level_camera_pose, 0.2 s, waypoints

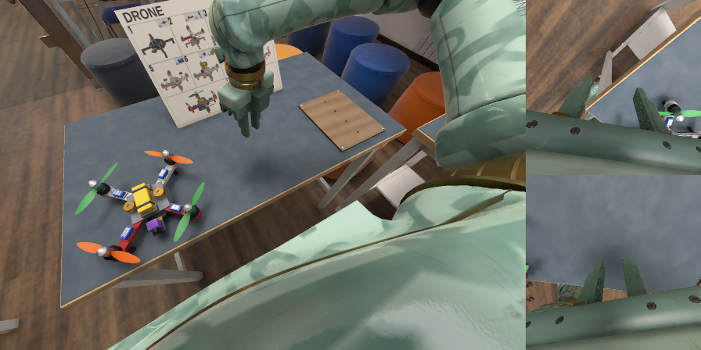R -30 313 313, 0 100 0, 65 0 76, 26. L -528 291 61, 0 100 1, 45 0 89, 60. Base. Head -29 60. Camera 435, 0 87 50, 100 0 0
R492578328500600500565500576026 L368573265500600501545500589060 B500500500 E500500

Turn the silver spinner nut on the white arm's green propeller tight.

L368573265499600500545500589060 E501500
